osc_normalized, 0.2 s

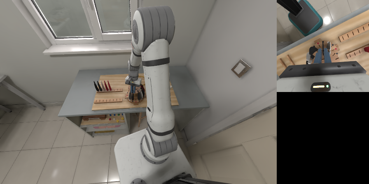R 466 -6 151, -15 12 -98, 61 79 0, 8. Base. Head -20 52. Camera -6 124 760, 58 -22 -78, -35 -94 0

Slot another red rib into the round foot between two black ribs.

[0.001, 0.000, 0.003, 0.000, 0.000, 0.000, 0.84, 0.000, 0.000, 0.000, 0.000, 0.000]
